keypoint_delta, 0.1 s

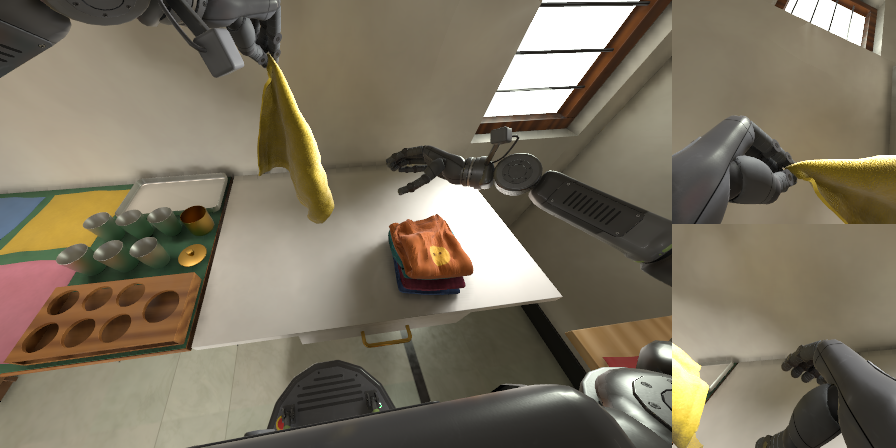R 146 330 426, -88 47 -7, -13 -10 99, 80, tips 15 -1 124, 21 94 125, 4 94 126, -12 95 121, -28 96 107. L -108 100 414, -7 76 64, -67 44 -60, 0, tips 16 -45 124, 22 -56 127, 5 -40 122, -13 -46 122, -28 -49 109. Base. Head -8 48. Camera 1381, 0 77 64, 100 0 0

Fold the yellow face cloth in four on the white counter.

R500500500499499504500500496t500500500i500500500m500500500r500500500l500500499 L500500500500500500500500500t506459473i497530485m500506496r500500500l500499500 B500500500
